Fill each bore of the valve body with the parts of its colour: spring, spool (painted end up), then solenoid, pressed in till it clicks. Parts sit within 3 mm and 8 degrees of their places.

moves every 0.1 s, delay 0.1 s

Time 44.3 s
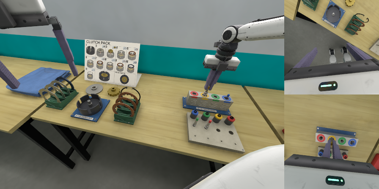C541 R589600369500600500597500477009e607508300 L436547314500600500591500542128e409493246

R500518500
R500512500500500501512
R500505500
hold
R500500500
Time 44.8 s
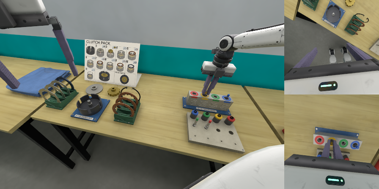C541 R589607369499600500597501477020e607512302 L436547314500600500591500542128e409493246

hold
hold
R500500500
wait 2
R500491498
R499482495
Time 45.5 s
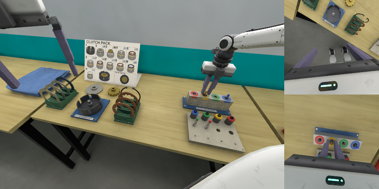C541 R589607369500600500597500477020e607512302 L436547314500600500591500542128e409493246

R496479483e507486484
R492480470e513484476
R490487460e518488470
R489496453e518490468
R489503450e514489469
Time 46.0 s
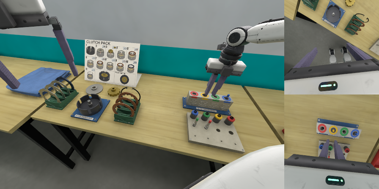C541 R586598355500600501597501477020e613505291 L436547314500600500591500542128e409493246

R489506450e508486471
R489510451
R490513456
R493514469
R496514483
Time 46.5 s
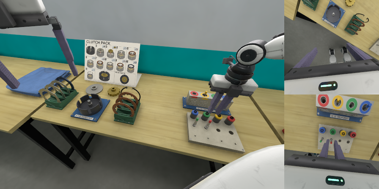C541 R580602329500600501597500477020e617498276 L436546314500600500591500542128e409493246

R498511493
R499507498
R500503500
hold
hold
